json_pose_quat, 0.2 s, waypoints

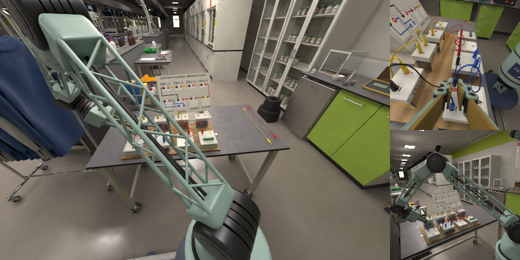R 715 -137 124, -51 -51 -69, -70 71 0, 12. Base. Camera 31 141 645, 46 -62 -63, -80 -60 0
{"arm": {"position": [0.715, -0.137, 0.124], "rotation": [0.362, 0.350, -0.851, 0.149], "gripper": 0.012}, "base": [0.000, 0.000, 0.000]}

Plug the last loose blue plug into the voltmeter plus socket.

{"arm": {"position": [0.715, -0.136, 0.119], "gripper": 0.000}}
